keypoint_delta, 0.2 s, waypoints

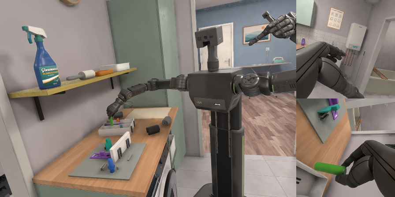R -319 374 1147, -58 78 24, -38 0 -93, 8, tips 13 23 105, 13 49 106, 5 37 57, -8 35 51, -18 34 46. L 346 -22 545, -91 40 -12, 2 34 94, 81, tips 13 10 103, 18 -89 104, 3 -89 105, -11 -90 102, -24 -88 86. Base. Camera 521, -3 23 97, 99 12 0

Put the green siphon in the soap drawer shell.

R462502609498499496503499510t500508498i501492498m500500500r500500500l500500500 L500500499500501500500500500 B500500500
